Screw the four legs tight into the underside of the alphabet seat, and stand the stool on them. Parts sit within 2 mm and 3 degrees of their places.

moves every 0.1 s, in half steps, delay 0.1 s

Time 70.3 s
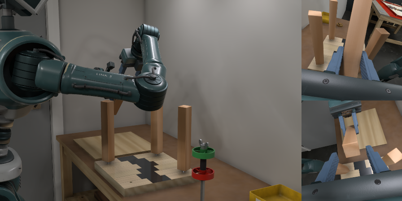C511 R479551622467571563589501546058e499547521 L468574640544526414411500455034e370575682

R480540534500498500500
R480536532
R483532529
R487524523
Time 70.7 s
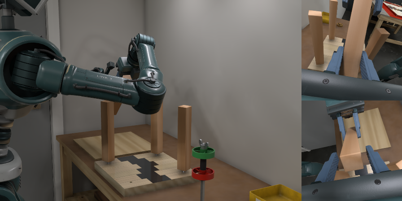C511 R475559629466571562588501547058e498551526 L468574640544526414411500455034e370575682

R492514512
hold
hold
R501500498502500501460
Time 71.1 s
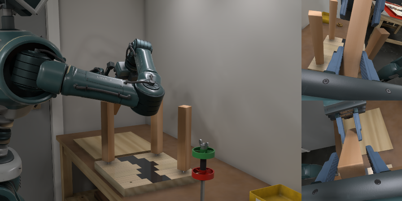C511 R473562632466571562588501547058e497552528 L468574640544526414411500455034e370575682

R500500500500500500460
R500500500500500500460
R500500500500500500460
R500500500500500500464
